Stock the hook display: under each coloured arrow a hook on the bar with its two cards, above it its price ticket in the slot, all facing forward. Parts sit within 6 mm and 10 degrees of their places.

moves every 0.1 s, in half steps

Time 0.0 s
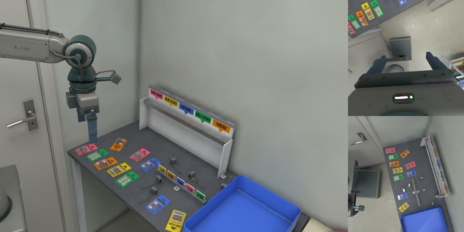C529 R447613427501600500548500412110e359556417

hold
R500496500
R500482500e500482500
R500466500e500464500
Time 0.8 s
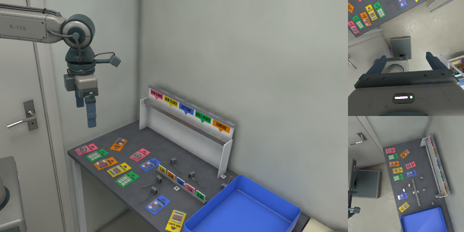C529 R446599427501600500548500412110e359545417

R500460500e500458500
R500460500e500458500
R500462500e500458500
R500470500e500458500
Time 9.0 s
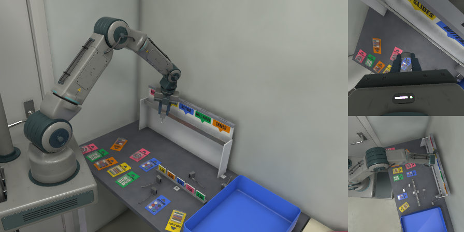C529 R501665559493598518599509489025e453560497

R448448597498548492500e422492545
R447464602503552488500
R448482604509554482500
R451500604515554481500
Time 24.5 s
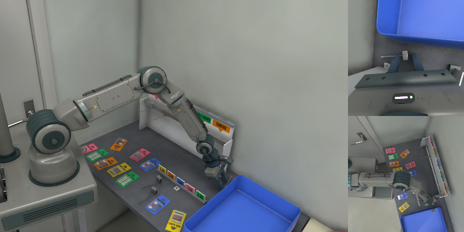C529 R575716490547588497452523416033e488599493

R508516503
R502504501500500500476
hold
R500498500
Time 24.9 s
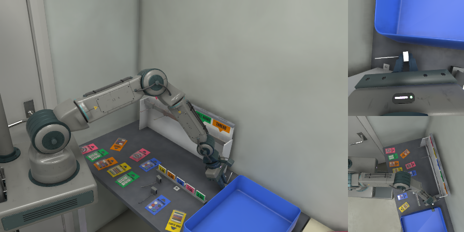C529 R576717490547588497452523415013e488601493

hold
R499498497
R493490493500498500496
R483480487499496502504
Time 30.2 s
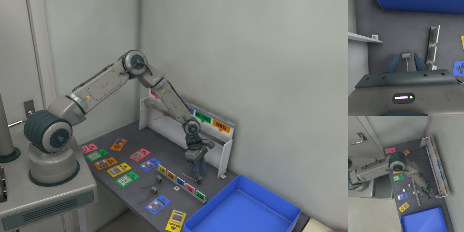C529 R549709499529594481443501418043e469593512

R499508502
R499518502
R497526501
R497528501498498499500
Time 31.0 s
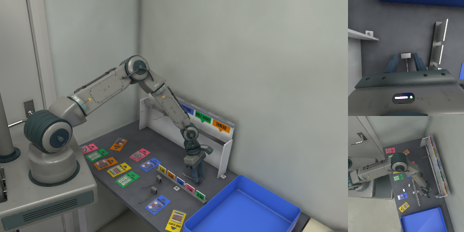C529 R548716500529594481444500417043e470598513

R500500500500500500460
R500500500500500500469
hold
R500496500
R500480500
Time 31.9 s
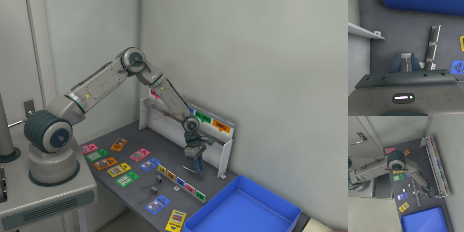C529 R547704502529594483449500414026e466588512

R464422565502456508500
R459424580502444508500e458428480
R457424586502440508500
R457426591503438507500
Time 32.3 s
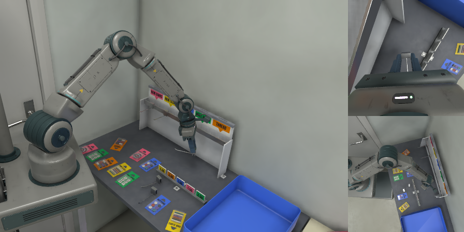C529 R538687518528596495485499401026e457572507

R457426594505436503500
R458428596504436500500
R458432599504434498500
R461438599503436495500
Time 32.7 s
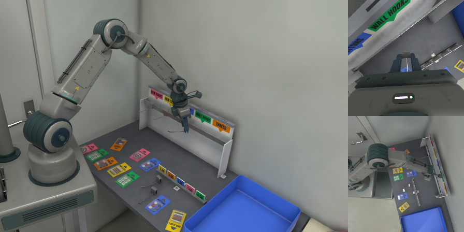C529 R528671539526596511534501406026e451561500

R465446592503440495500
R478466579503448495500
R492490561503460495500
R506514542503474495500
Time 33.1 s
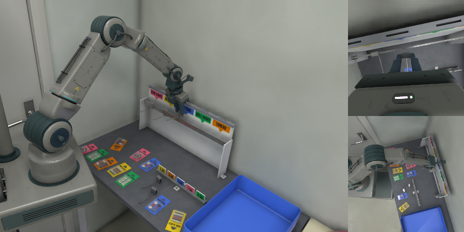C529 R523663556524594522568500426026e451559498

R514524526502484497500
R511520512
hold
R498500499
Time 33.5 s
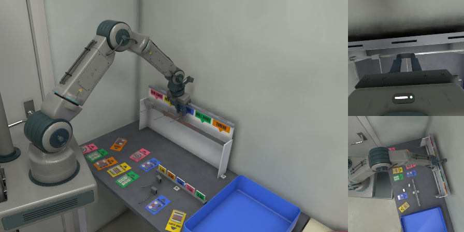C529 R525667560524594525573500431026e455563499

hold
hold
R501504498
R501506498503500499500
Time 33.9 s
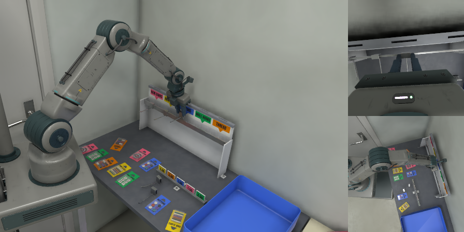C529 R525667560524594525573500431026e455563499

R501510498
R501508498
R500510500
R499510502
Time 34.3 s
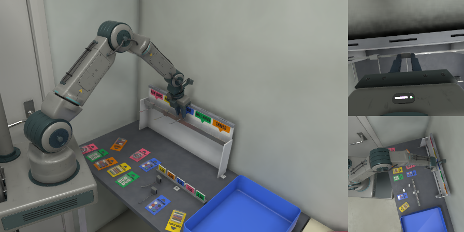C529 R525669560524594526573500431026e456563499

R500510500
R500510500
R500510500
R502510501
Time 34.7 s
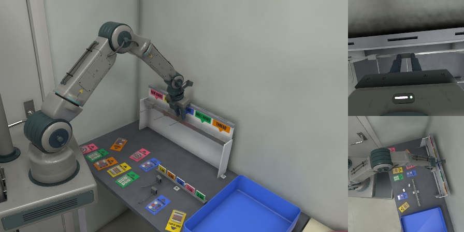C529 R525671559524594526573500431026e457564499

R502510501
R502510501
R501510503
R501510503
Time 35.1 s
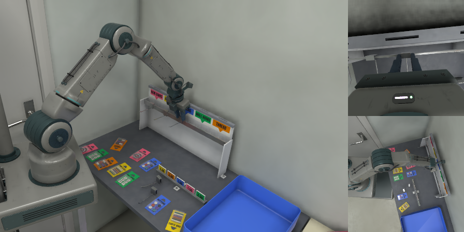C529 R525674559524594526573500431026e457565500

R502508501
R502506501
R502506501
hold
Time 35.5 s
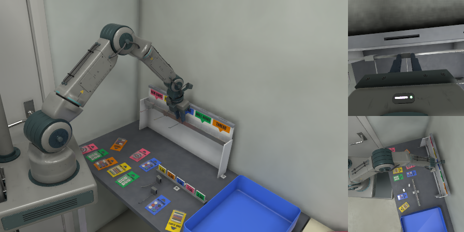C529 R525675559524594526572500431026e458566500

hold
hold
R502502501500498500517
hold
hold
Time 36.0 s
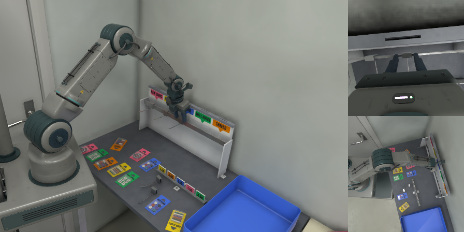C529 R525675560524594525573500431042e458566500

hold
R500494496
R495482490
R490474479501502498500
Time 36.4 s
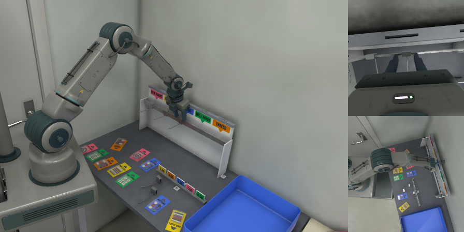C529 R524672558524594526573500431043e457565499

R489476462501504498500
R490492441500506500500
R490512415499508502500
R485528400499510502500
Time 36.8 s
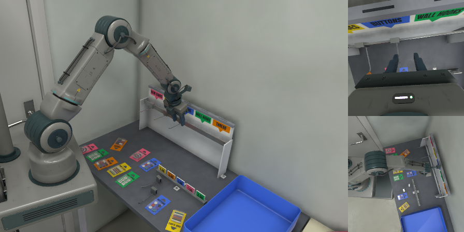C529 R522672543525594525569500428043e455558492

R478538396500512500500
R470544398500512500500
R463548401499512502500
R458552405499510502500
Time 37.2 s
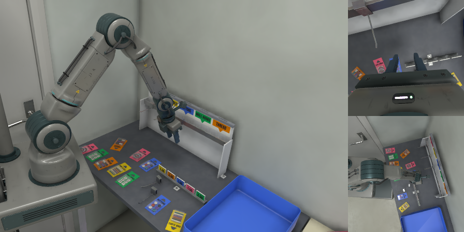C529 R516683521527594522562500422043e459555483

R456554408500508500500
R454556412500508500500
R454558416500508500500
R457564430500508500500
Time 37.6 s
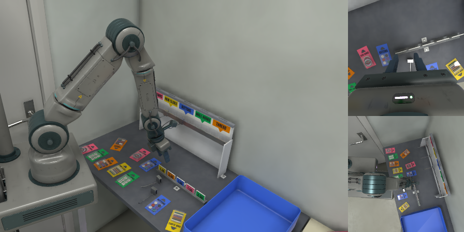C529 R506695502529593520557500418043e468556472

R467572448500506500500
R480568468499504502500e559554490
R491554485499504502500e544546497
R498532496
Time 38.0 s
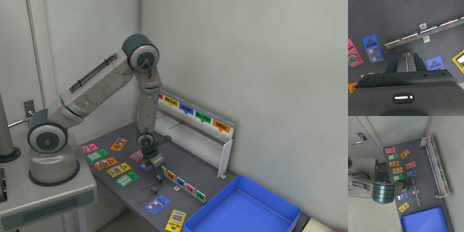C529 R502709496529594519554500416043e480567469

R500512500
hold
hold
R500508500501500498500
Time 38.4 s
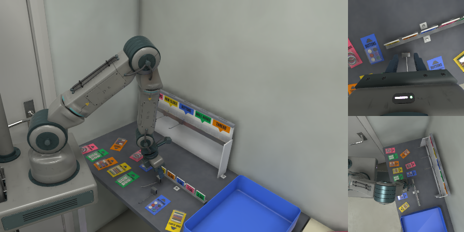C529 R503710496529594519554500416043e481568469

R497516501
R497522501501502498500
R500524500
R500524500501500498500
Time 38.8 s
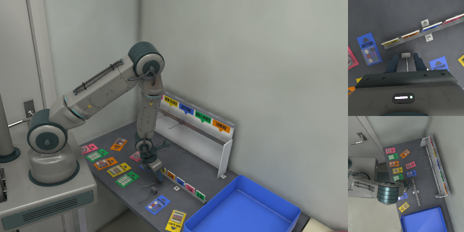C529 R502715496531593520554500416043e484573470

R500518500502500497500
R498510499
R498504499500500500460
R500500500500500500460
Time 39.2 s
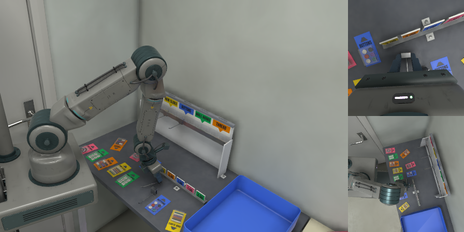C529 R502717496532593520554500416025e487576470

R500500500500500500472
hold
R500498500
R500482500
R502464501
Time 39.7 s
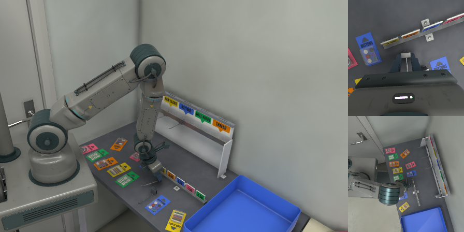C529 R502714496532593520554500416025e486574469

R506438506
R513420513501498503500
R528416530502492504500
R545420548504488505500
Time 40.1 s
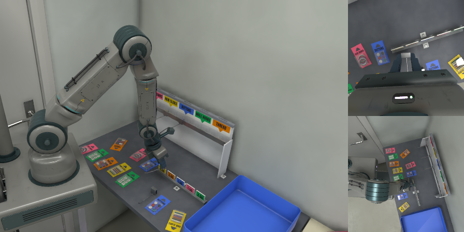C529 R507697501529593523557502418025e474560467

R558422561503488507500
R564422564501488506500
R564422567501488503500
R566426568502488501500
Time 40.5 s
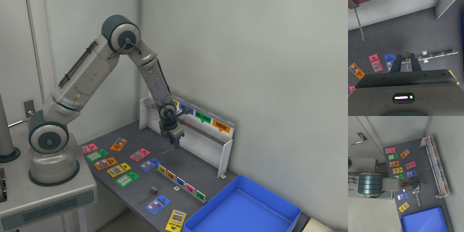C529 R520680515524594526564505423025e465554470

R569430570500488500500
R571434571498490496500
R568438572496490495500
R565446570496492495500
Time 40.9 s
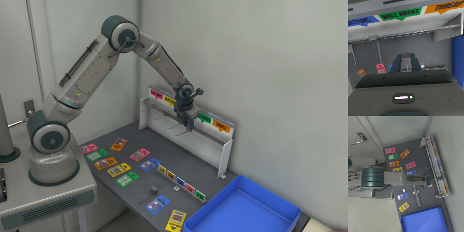C529 R535665531523594526570502429025e464555477

R557470560498494496500
R545496548498494496500
R535514534
R524522522500498500500
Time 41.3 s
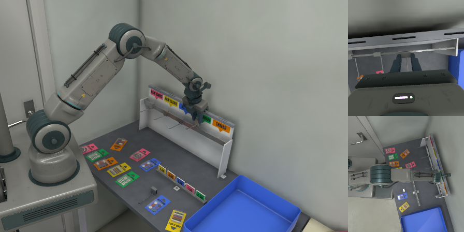C529 R544665541524594525573500431025e468562484

R511516512
hold
hold
R498500499
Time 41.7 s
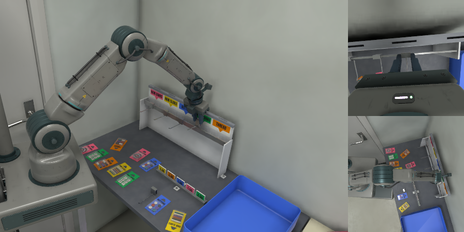C529 R545666542524594525573500431025e469564485

hold
R499504497
R499508497
R499510497
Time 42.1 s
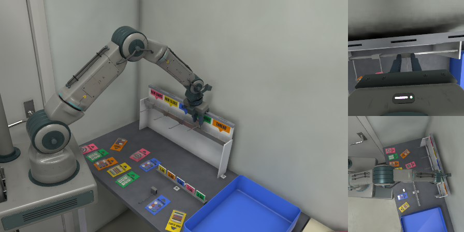C529 R545667541524594525573500431025e470565485

R498510499
R500510500
R500510500
R500510500
